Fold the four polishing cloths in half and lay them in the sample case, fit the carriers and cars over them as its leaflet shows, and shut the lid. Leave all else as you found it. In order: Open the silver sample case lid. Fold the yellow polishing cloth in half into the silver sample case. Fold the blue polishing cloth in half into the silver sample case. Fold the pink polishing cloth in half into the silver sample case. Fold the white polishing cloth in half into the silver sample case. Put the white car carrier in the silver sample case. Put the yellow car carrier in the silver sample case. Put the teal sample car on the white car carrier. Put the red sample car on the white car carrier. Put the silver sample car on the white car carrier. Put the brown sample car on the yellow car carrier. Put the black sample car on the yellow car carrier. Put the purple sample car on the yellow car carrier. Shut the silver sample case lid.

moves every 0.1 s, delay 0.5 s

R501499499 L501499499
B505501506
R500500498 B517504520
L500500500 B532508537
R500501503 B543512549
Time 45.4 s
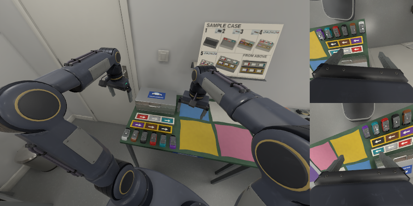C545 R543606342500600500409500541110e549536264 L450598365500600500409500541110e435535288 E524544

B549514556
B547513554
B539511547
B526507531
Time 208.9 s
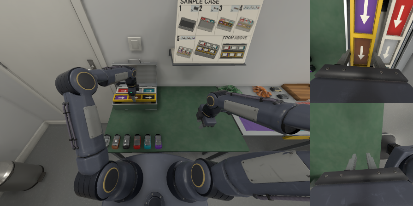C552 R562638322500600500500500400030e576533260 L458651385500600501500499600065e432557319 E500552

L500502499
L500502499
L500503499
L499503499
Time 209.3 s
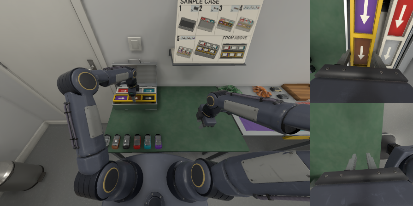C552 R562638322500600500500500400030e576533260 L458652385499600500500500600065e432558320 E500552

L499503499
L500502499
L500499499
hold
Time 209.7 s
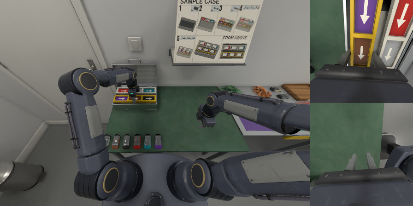C552 R562638322500600500500500400030e576533260 L458654385499600500500500600065e432558321 E500552

hold
hold
hold
hold
hold
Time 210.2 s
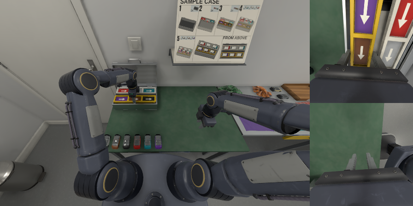C552 R562638322500600500500500400030e576533260 L458655385499600500500500600065e432559321 E500552

hold
hold
hold
hold
L500499499500500500510
L500499500500500500505
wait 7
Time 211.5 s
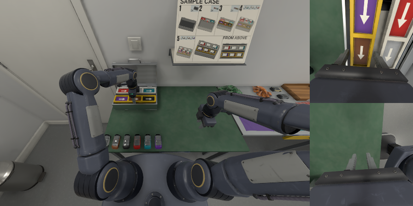C552 R562638322500600500500500400030e576533260 L458654385499600500500500600070e432559321 E500552

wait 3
L500492499
L500484497500500500497
L504480484500503500500
L508482471500508499500
L510488466501513499500
L511496466500516500500
L512500468499518500497
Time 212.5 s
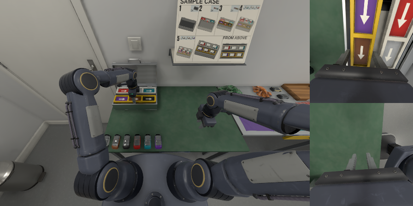C552 R562638322500600500500500400030e576533260 L458652385499600500500500600070e432557320 E500552

L512501471499518500495
L511500472500518500500
L512501472500518500500
L512501473500518500500
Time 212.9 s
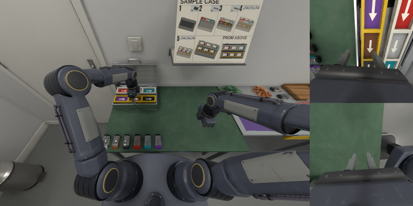C552 R562638322500600500500500400030e576533260 L462646374500600501514499599067e430549311 E500552

L511501475500518500497
L512502474500518500500
L511503475500517500500
L511503474500518500500
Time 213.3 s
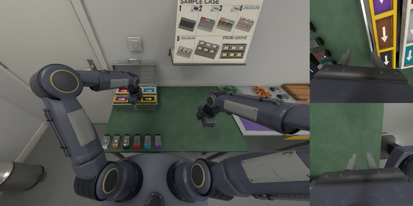C552 R562638322500600500500500400030e576533260 L467647361500600500541500591062e429546306 E500552

L511503472499518500497
L511503471499518500500
L510503470500518500500
L511505469500518499500
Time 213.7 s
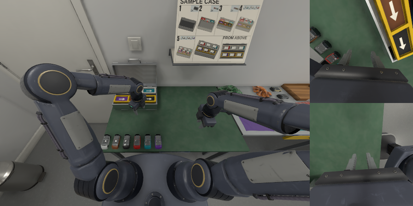C552 R562638322500600500500500400030e576533261 L472648350500600501564500577059e428543303 E500552

L512506468500518499500
L511508468500517500500
L510510467500518500500
L508513468500518500500
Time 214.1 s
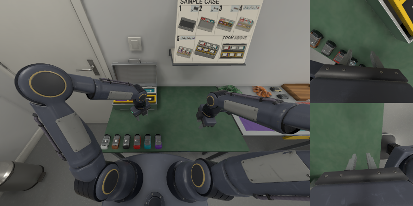C552 R562638322500600500500500400030e576533261 L477650338499600500583500556056e429542300 E500552

L506515469500517500500
L504518472499515500500
L501520477499512500500
L500518485500508500500
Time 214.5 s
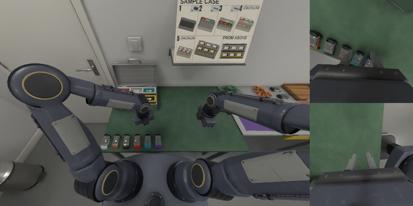C552 R562638322500600500500500400030e576533261 L482653324500600500595500531056e431541300 E500552

L500513490500504500500
L500506495
hold
hold
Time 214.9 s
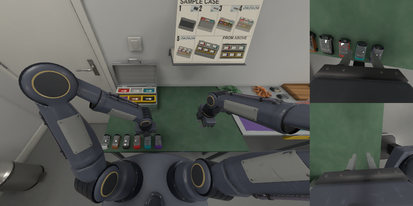C552 R562638322500600500500500400030e576533261 L485661312500600500600500507056e436542304 E500552

hold
hold
L499502499
L499504499
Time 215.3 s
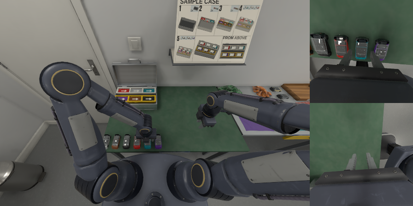C552 R562638322500600500500500400030e576533261 L485665308500600500600500501056e439543306 E500552

L500507499500501499500
L500509499
L500510499
L500509499
L500506499
L500503499
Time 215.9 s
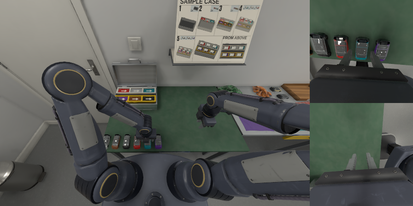C552 R562638322500600500500500400030e576533261 L485667308500600500600500501056e440544307 E500552

hold
hold
hold
L500500499501500500480
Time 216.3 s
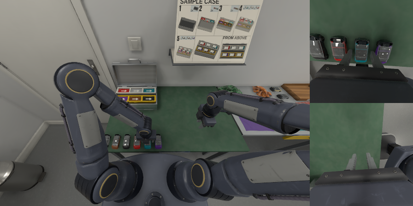C552 R562638322500600500500500400030e576533261 L485671308500600500600500501056e443546310 E500552

hold
L499500499
hold
hold
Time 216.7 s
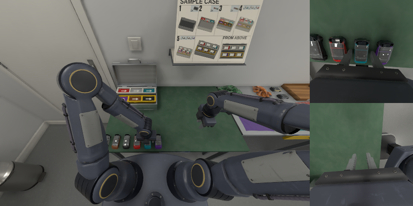C552 R562638322500600500500500400030e576533261 L485672308500600500600500501056e444546310 E500552

hold
hold
hold
hold
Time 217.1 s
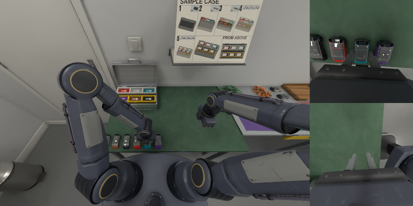C552 R562638322500600500500500400030e576533261 L485672308500600500600500501042e445546310 E500552

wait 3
L500494500
L500488500
L500481500499500500500
L499474502499499500500
L499467510500493500500
L499464518500488500500
L500471524499485500500
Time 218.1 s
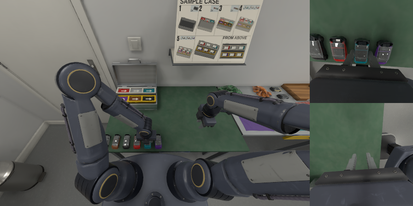C552 R562638322500600500500500400030e576533261 L485669308500600500600500501042e442545308 E500552

L500482525500485500500
L500488524500485501500
L499491521500485501500
L499492520500484500500
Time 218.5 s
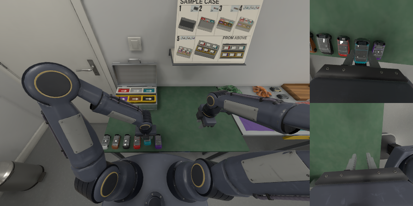C552 R562638322500600500500500400030e576533261 L485656313500600500599500510042e432540300 E500552

L500493519501485500500
L500494519501485500500
L500495518500485500500
L499495518500485500500
